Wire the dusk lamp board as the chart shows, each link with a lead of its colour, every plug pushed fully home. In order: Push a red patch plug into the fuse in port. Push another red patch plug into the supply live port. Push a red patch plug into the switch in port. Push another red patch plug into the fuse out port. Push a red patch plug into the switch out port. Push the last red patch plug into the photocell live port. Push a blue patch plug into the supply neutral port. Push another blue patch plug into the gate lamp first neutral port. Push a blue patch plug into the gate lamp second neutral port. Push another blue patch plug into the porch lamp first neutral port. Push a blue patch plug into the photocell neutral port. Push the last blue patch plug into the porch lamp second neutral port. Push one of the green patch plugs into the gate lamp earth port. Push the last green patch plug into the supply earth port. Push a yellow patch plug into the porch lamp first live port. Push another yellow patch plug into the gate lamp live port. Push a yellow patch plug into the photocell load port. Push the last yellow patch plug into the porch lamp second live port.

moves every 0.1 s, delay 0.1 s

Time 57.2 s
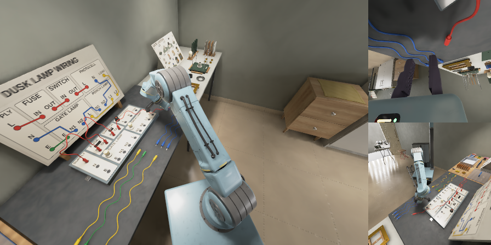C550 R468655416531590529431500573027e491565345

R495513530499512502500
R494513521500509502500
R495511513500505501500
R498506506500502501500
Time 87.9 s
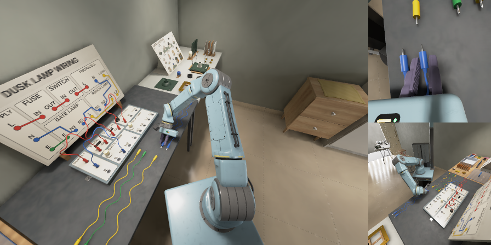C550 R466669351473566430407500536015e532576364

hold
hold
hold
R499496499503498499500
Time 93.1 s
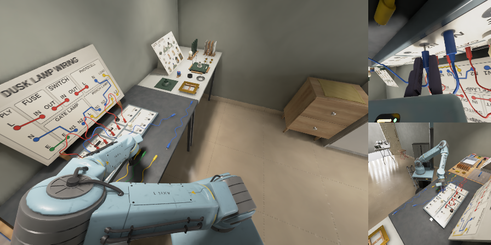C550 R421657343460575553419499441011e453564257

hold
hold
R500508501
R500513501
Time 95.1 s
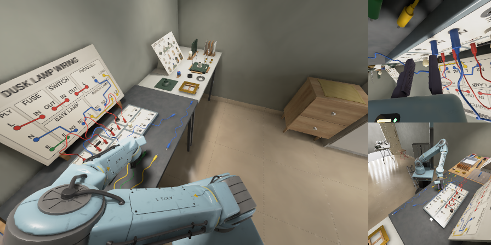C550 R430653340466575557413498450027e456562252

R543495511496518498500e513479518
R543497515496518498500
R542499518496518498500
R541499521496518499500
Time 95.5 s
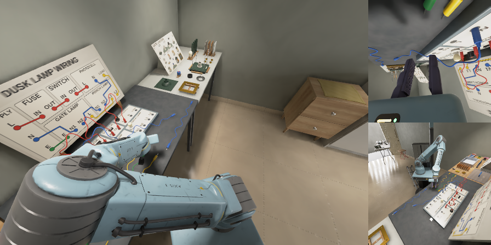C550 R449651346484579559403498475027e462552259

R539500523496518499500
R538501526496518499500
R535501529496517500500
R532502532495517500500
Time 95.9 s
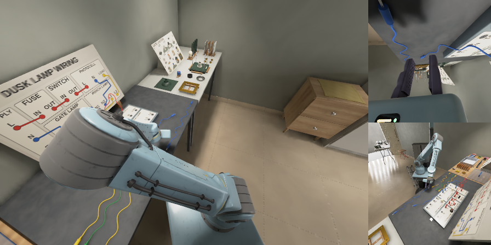C550 R465651357500583556400499503027e468545276

R528503535495517500500
R525503537496517501500
R521504539496517501500e519503548
R517505542496518501500e517508547
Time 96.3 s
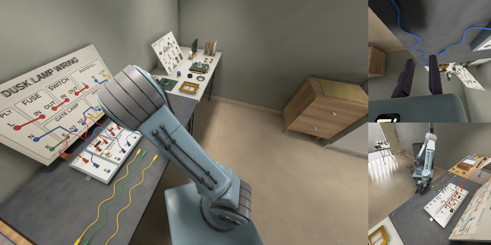C550 R477652373514587548404499529027e477542299

R511507544496518502500
R506507545496517502500
R501508545496517502500
R496509544497517502500
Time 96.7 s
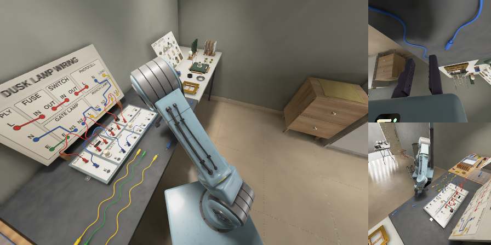C550 R481655393523590537416500554027e484547320

R494509539498515502500
R492509532498513503500
R493510523499510502500
R495510515499506501500
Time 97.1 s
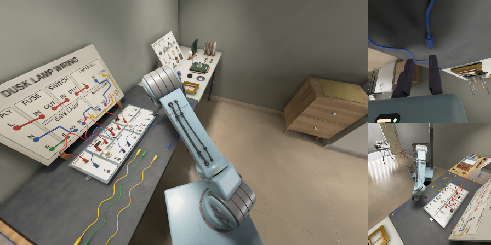C550 R478659408527592528430499571027e485558334

R496507507
hold
R500500499501500500500
hold
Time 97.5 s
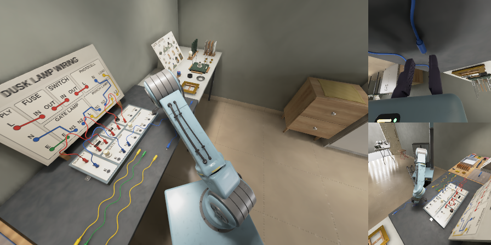C550 R477662411528592526432500574027e484563338

R500500500
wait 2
R501507499499502501500
R501514499499503501500
R500516500499503501500
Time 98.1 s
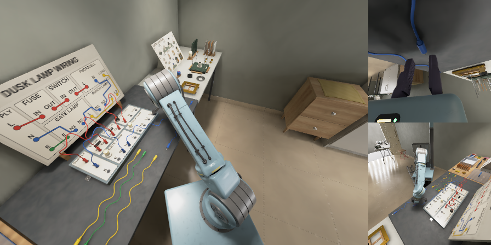C550 R477663411528593526433499574027e484564339

R500514499
R501511499
R500507500
hold
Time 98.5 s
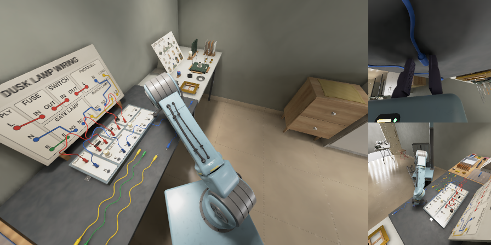C550 R477669411528593524435499576027e483567340

hold
R500501500500500500473
hold
hold
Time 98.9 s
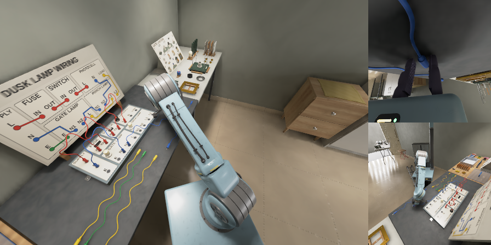C550 R477669411528593524435499576021e482568341

hold
hold
hold
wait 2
R500488500498501502500
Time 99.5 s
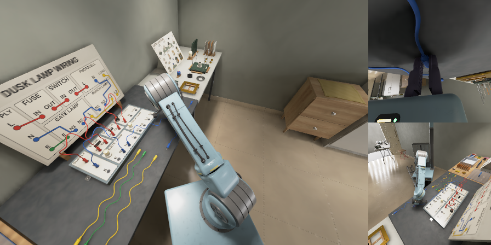C550 R477669411528593524435499576012e482568341

R499474499496502505500
R498460498493502508500
R496453497491503511500
R495449495490504513500
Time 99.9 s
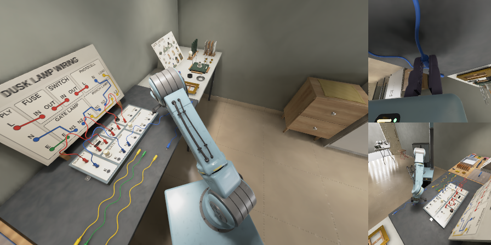C550 R477659410522596518437500578012e489561340

R493448494489503514500
R490449492489503514500e530481498
R488450491490504514500e526483497
R486450489490504514500
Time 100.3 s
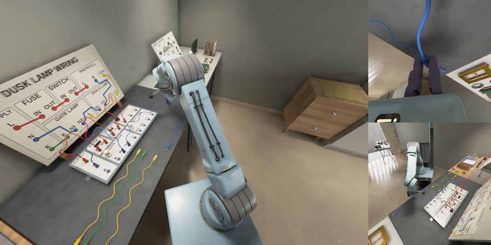C550 R473637407503600502441500581012e502551339

R483451486490503515500
R480453484490503515500
R477455482490504515500
R471460478490504515500
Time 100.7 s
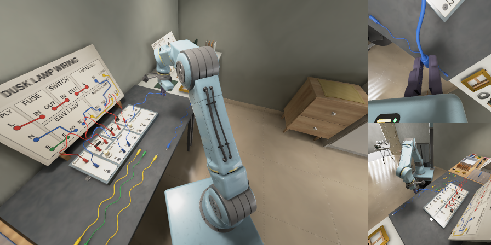C550 R466615402481597488446500584012e510545336

R467467474491504516500
R463483470491504516500
R462499468491503516500
R463517470491503516500
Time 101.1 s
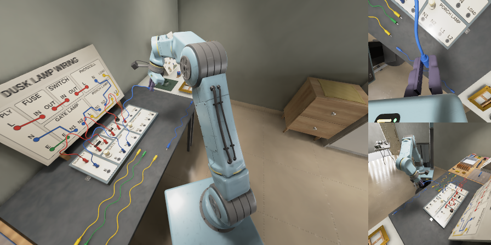C550 R453602390458588477451500587012e512541332

R468530474492504515500
R474539479493504515500
R479544482493504515500
R484547486493504515500
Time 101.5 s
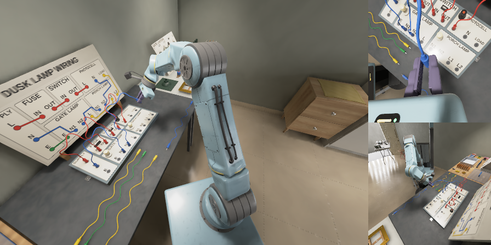C550 R439613378438572469456500590012e512542333

R487548489493503515500
R490549491494503515500
R492549493494504515500
R495544495494504513500
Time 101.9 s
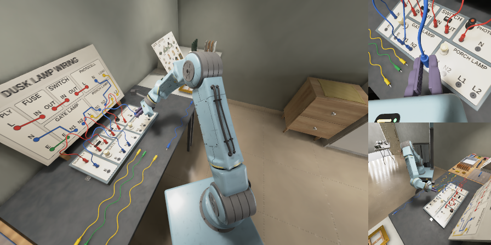C550 R432633373422553466460500592012e514552345

R497538496496503510500
R499529497498501507500
R500521499
R500511500499500501500
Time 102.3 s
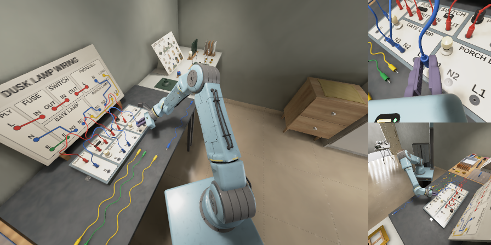C550 R431649371414538466464500593012e518568358

hold
R501501500
hold
hold
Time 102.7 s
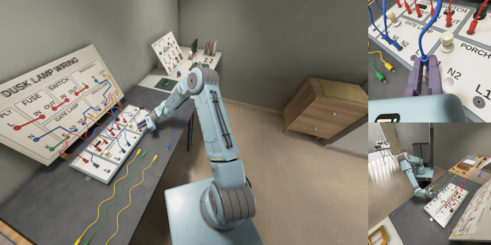C550 R431652371413537466464501593012e518570359

hold
R500503499
R500506499500501500500
R500507500
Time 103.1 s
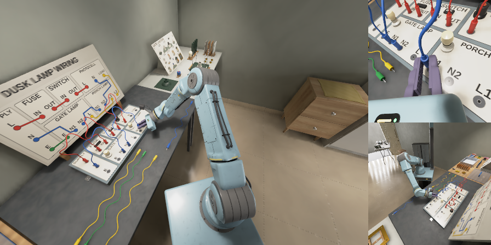C550 R431653371413537466464501593012e518571359

R500506500
R500506500
R500506500
R500505500
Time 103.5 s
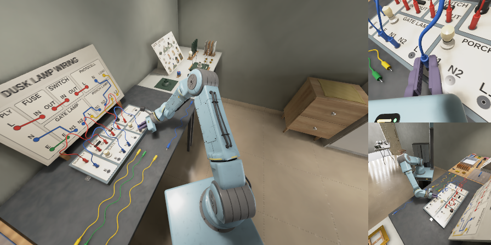C550 R431655371413537467465501594012e518573361

hold
hold
hold
R500507499
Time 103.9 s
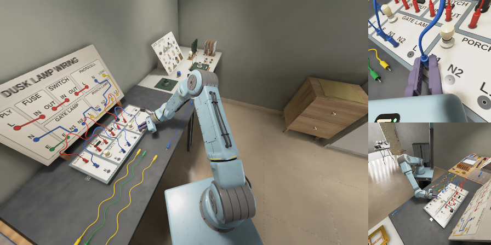C550 R431656371413537467465501594012e518574361

R500513499
R500514499
R500515499
hold
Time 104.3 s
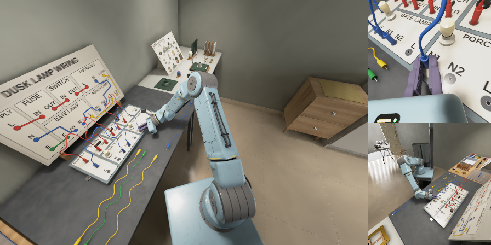C550 R430659372413535467465501594012e518576362

hold
R500506500501500499500
R500502500500500500515
R500501500
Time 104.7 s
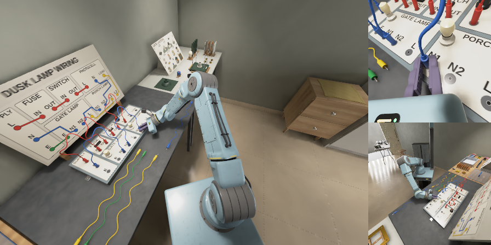C550 R431659372412534467465501594012e518576363

hold
hold
R500499501
R504497505
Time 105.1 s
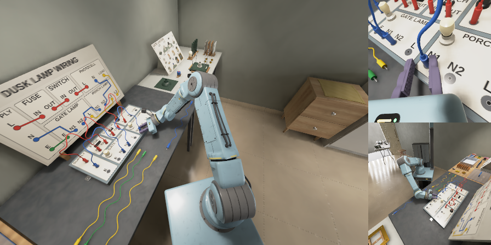C550 R431659371412535467465501594027e518576362

R509494509500500499500
R517492514502498495500
R522491518504496492500
R525492520505494488500
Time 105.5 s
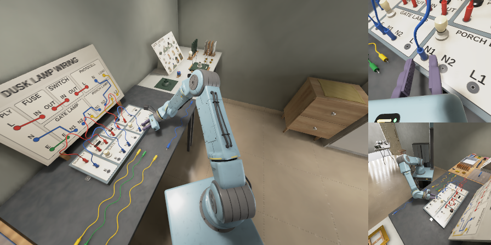C550 R436656376415540466463500593027e520574361

R526494521506492486500
R526496521507492485500
R526498523507492485500
R525498523508492486500
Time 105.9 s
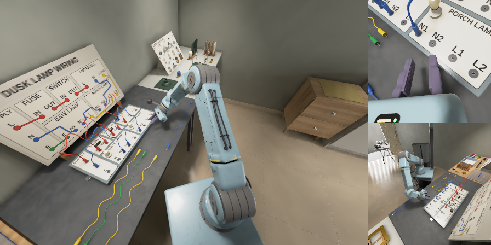C550 R448654386429559462453500588027e518567357

R525499522509492486500
R525499522509492486500
R525500523509492486500
R525500523509492486500
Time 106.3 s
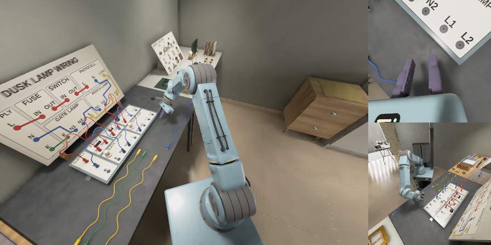C550 R459653396448577464442500582027e514565355

R525500522510492487500
R525501523511492487500
R525501523511492488500
R525502523511492488500
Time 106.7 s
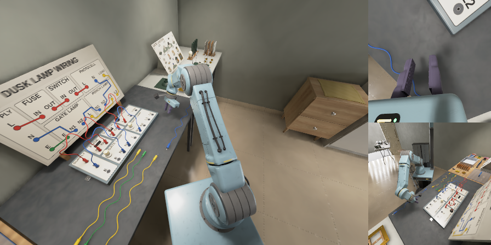C550 R470653406469591472433500574027e511566355

R525502523511492488500
R524502523512492489500
R524502523513492489500
R525502523513492489500
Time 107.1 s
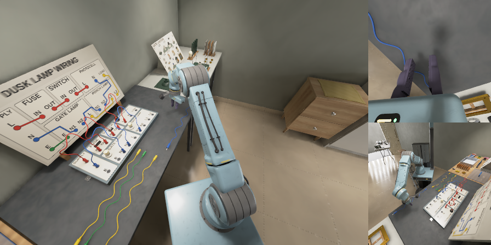C550 R481654417487598486424499565027e509566354

R525502523513492490500
R525503523513492490500
R525503522514492491500
R525504522514492491500
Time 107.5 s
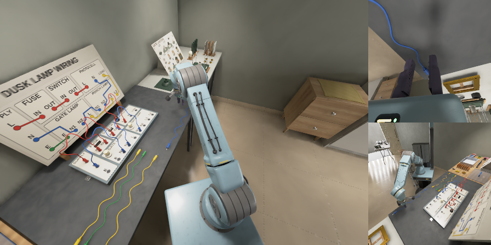C550 R492655427503600506417499555027e508566354

R525504523514492491500
R523506523515492492500
R523506522515492493500
R521507519513494494500
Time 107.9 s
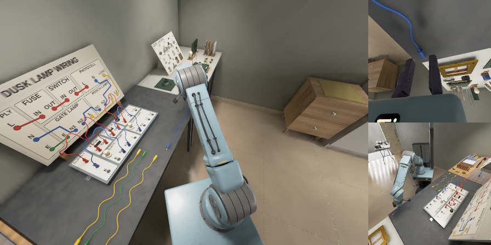C550 R503657437513595528410499544027e507566354

R517508515511495495500
R511510511508496497500
R507510507506497498500
R504507503
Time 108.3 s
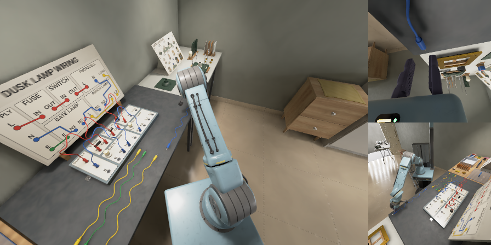C550 R509660444516589543407499537027e507568355

hold
hold
hold
R500507499
R501514499499500500500
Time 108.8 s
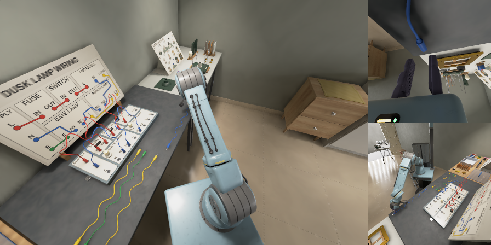C550 R510661444516588545407499537027e506569355

R501517499
R500515499
R500511500
R500506500
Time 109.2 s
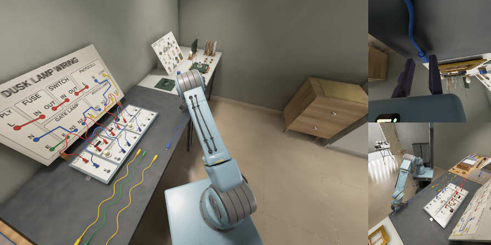C550 R510668444516588544407499537027e506573357

R500503500
hold
hold
R500501500500500500473
hold
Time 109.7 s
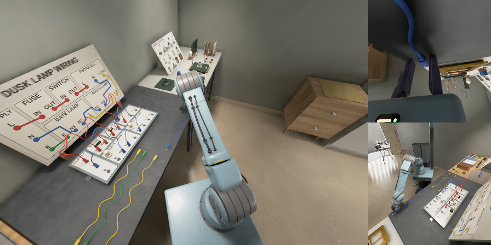C550 R510669444517588544407499537027e505574357

hold
hold
hold
hold
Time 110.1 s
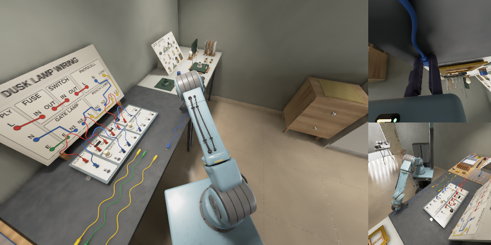C550 R510669444517588544407499537011e505574357

hold
hold
R494492498497501502500
R486483495493503503500
R478479491490505505500
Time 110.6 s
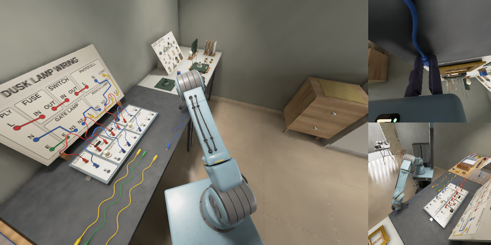C550 R508667443516590541408499538011e506573357

R469482488487507506500
R465485487485508507500
R463488486485508508500
R463490486485509509500
